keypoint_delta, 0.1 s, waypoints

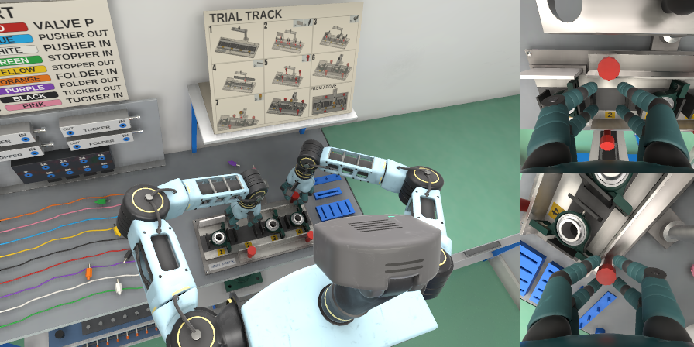R 279 1043 574, 2 100 -7, -83 6 55, 15, tips 19 -15 131, 19 15 132, -19 15 131, -19 -15 131. L 103 1037 470, -1 100 0, 95 1 31, 26, tips 19 21 131, 19 -21 131, -19 -21 131, -19 21 131. Base. Camera 1107, 13 84 52, 99 -15 0

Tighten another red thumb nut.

R500500500504500497496500502t500499501i500500500m500500500r500500500 L501501501495499498504499501t500499500i500500500m500500500r500500500 B500500500
